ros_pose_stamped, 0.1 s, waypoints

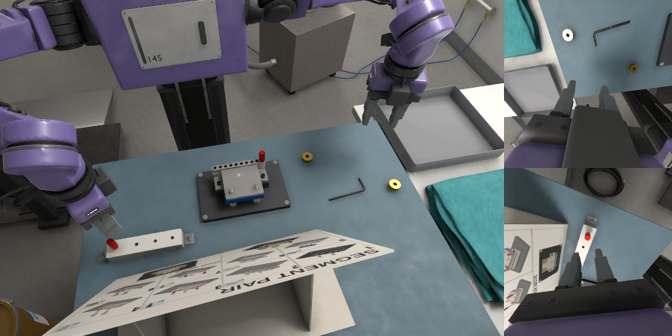R 514 -173 1022, 0 0 -100, -88 -48 -1, 28. L 402 398 1041, 0 0 -100, -36 -93 0, 46. Base. Camera 817 40 1537, -57 10 -81, 21 98 -2
right_pose: {position: {x: 0.5141, y: -0.1735, z: 1.0220}, orientation: {x: -0.859, y: 0.512, z: 0.000, w: 0.003}}
right_gripper: {position: 0.0277}
left_pose: {position: {x: 0.4024, y: 0.3983, z: 1.0406}, orientation: {x: 0.983, y: -0.184, z: -0.002, w: 0.002}}
left_gripper: {position: 0.0463}
base: {forward: 0.0000, left: 0.0000, turn_left: 0.000}

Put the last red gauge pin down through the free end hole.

right_pose: {position: {x: 0.5216, y: -0.1932, z: 0.9931}, orientation: {x: -0.859, y: 0.511, z: 0.001, w: -0.001}}
left_pose: {position: {x: 0.4025, y: 0.3989, z: 1.0409}, orientation: {x: 0.983, y: -0.184, z: -0.002, w: 0.002}}
base: {forward: 0.0002, left: 0.0000, turn_left: 0.000}
